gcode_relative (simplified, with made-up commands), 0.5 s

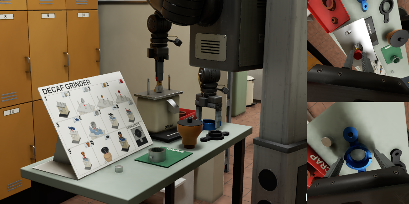R 453 -258 23, -1 0 -100, -100 -3 1, 92. L 523 -44 233, 0 0 -100, -90 44 0, 24. Base. Camera -814 1095 510, 75 -62 -21, -64 -77 0

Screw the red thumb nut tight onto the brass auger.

T1 G91 G1 X-0.1 Y-0.3 Z-5.9 A0.0 B-0.5 C0.0 S67.5
T2 G91 G1 X0.1 Y0.0 Z0.0 A-0.1 B-0.1 C-64.4 S14.0
